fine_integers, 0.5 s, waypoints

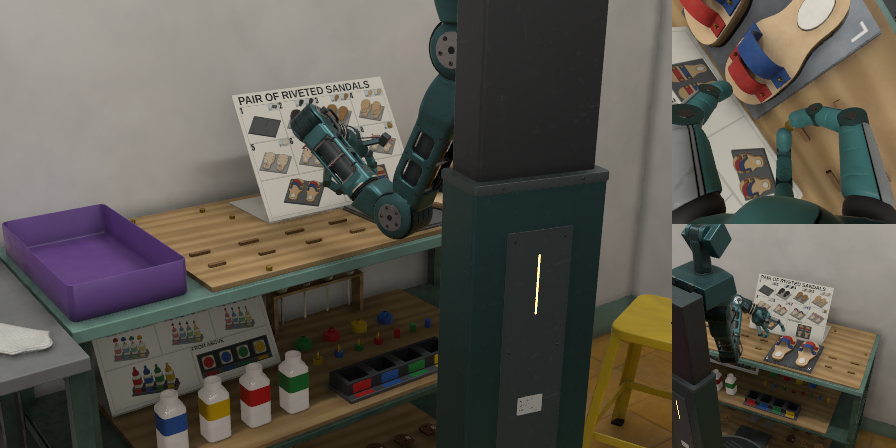R 468 54 81, 23 -35 -91, -54 73 -42, 52, tips 0 -73 152, 13 8 138, -13 8 138. Base. Camera -1265 717 636, 89 -32 -32, -34 -94 -1
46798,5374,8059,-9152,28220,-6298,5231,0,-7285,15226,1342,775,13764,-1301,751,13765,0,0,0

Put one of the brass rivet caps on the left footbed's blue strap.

47161,-525,9405,-3938,29357,-8123,3680,0,-7293,15222,1030,668,13601,-1042,575,13615,2,0,5
